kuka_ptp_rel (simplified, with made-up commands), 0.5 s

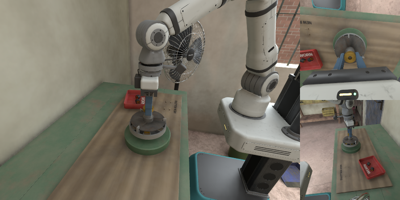R joints -36 25 94 0 60 -154, 502 322 141, 1 0 -100, -18 98 0, 34. Torso joints 397. Camera 416 734 413, 17 -85 -50, -98 -22 3

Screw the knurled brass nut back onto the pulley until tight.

PTP_REL {A1 -0.04, A2 0.13, A3 -0.19, A4 0.03, A5 0.23, A6 56.23}
GRIP(0.9)
